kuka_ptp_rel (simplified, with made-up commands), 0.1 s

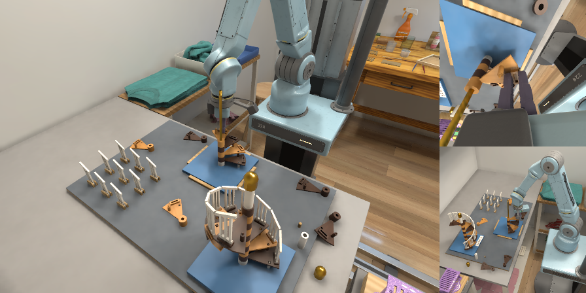R joints 14 21 2 132 -9 31 42, 418 -75 117, 1 0 -100, -87 -50 -1, 9. Torso joints 503. Base. Camera 939 286 566, -63 -45 -64, -57 82 -1

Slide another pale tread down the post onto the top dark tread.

PTP_REL {A1 -0.01, A2 0.02, A3 -0.01, A4 0.02, A5 0.01, A6 -0.06, A7 0.02}
GRIP(18.9)
